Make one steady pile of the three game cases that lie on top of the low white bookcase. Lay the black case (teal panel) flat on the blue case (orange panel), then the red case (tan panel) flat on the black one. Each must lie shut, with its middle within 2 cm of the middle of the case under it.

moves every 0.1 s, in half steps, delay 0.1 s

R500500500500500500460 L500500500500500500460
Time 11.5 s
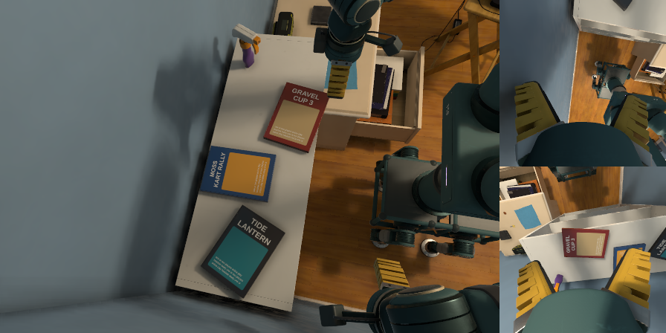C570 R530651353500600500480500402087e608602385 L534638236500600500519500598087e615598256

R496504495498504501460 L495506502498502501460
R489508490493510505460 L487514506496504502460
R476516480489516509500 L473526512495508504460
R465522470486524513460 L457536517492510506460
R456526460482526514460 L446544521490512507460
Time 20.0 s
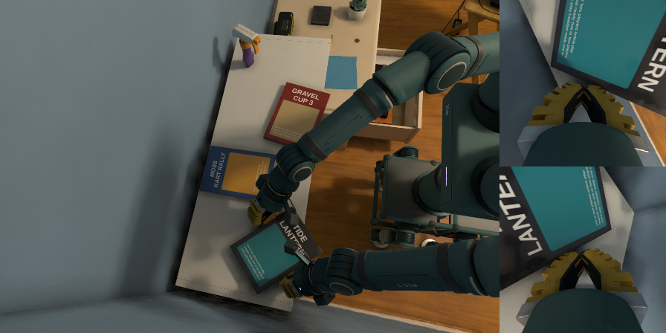C570 R481703284451573451429435474000e575646349 L499704245446583488566551554000e590609256

R500472530497516499500 L467470540501518502500
R495480553499524498500 L452480560503526501500
R488484568499530498500 L441482576503530501500
R487486575497532499500 L438484584503532501500
R487488575497532499500 L437488586503532501500
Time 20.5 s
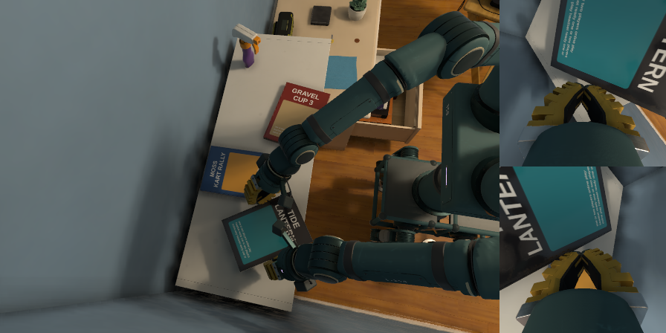C570 R479697298443573462425435488000e579637351 L489697257444583498576552540000e589612253

R487492571497530499500 L439492586503530501500
R486494572498530501500 L438494588503532501500
R487498569500530500500 L441496589503532501500
R486498567497530499500 L441500589503530503500e447552504
R486500563497530499500 L443502588503530503500
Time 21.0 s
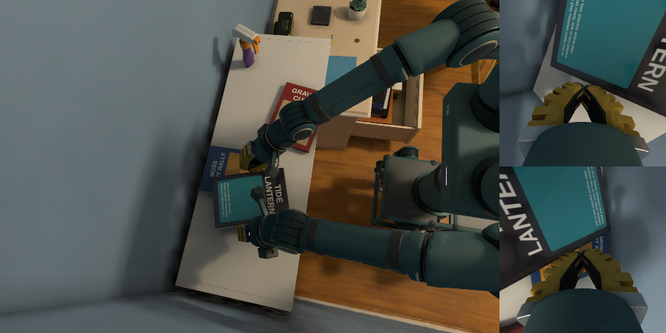C570 R475695319435573478425435508000e583630353 L474696276446583513584551518000e577622253

R486504563498530501500 L444504588503530501500
R488506553498526501500 L452504580503528501500
R490506542498524501500 L461506570503524501500
R493504525498518501500 L470508552503518501500
R497506512498514501500 L482508538504512500500
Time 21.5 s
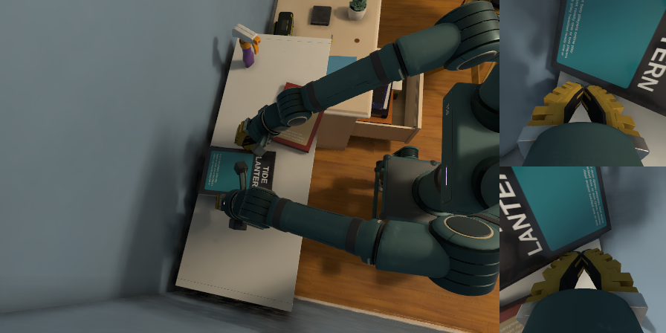C570 R472697336431573494429435526000e583630350 L461697294451583526586552498000e564635257

L493504525504506500500
R499500494
L501498513502502499500
hold
hold
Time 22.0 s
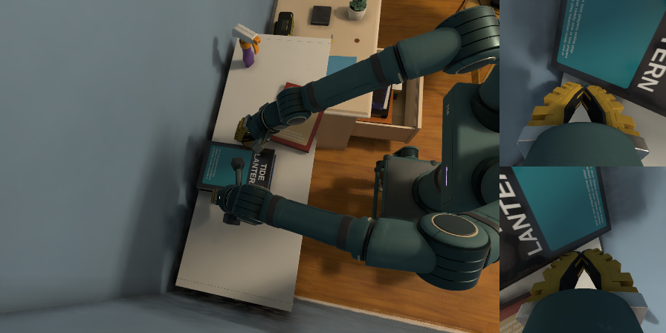C570 R472698338431573497430435529000e583631349 L459698297452583528586552495000e561640258

R499508487 L502508510
R501516487 L503516507
R499520487 L501520508
R497518488 L502518510
R500514489 L503516512
